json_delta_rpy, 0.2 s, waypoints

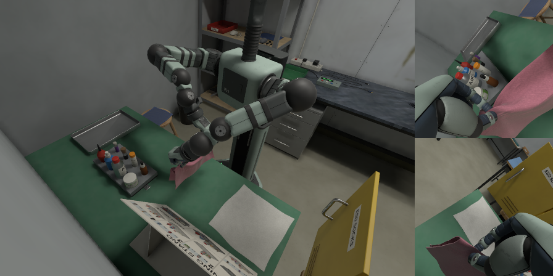R 374 101 215, 0 0 -100, -24 97 0, 0, tips 13 31 103, 15 44 104, 5 38 53, -9 36 47. L 536 137 214, 0 1 -100, -26 97 1, 0, tips 14 -37 102, 14 -50 104, 5 -38 52, -8 -36 47. Base. Camera 796 539 801, -50 -53 -68, -75 66 4

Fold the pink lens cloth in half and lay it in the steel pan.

{"right": {"position": {"x": 14.3, "y": -18.0, "z": 25.4}, "rotation": {"roll": 0.0, "pitch": 0.1, "yaw": 5.5}, "thumb": {"thumb_x": 1.1, "thumb_y": 8.6, "thumb_z": -3.2}, "index": {"index_x": 0.9, "index_y": -6.9, "index_z": -2.7}, "middle": {"middle_x": 0.0, "middle_y": 0.1, "middle_z": 0.0}, "ring": {"ring_x": 0.0, "ring_y": -0.3, "ring_z": 0.0}}, "left": {"position": {"x": 9.4, "y": -2.1, "z": 25.2}, "rotation": {"roll": 0.0, "pitch": 0.1, "yaw": 5.5}, "thumb": {"thumb_x": 0.7, "thumb_y": -4.8, "thumb_z": -1.9}, "index": {"index_x": 0.2, "index_y": 4.8, "index_z": -1.2}, "middle": {"middle_x": 0.0, "middle_y": -0.1, "middle_z": 0.1}, "ring": {"ring_x": 0.0, "ring_y": 0.0, "ring_z": -0.1}}, "base": {"forward": 0.1, "left": 0.0, "turn_left": 0.0}}
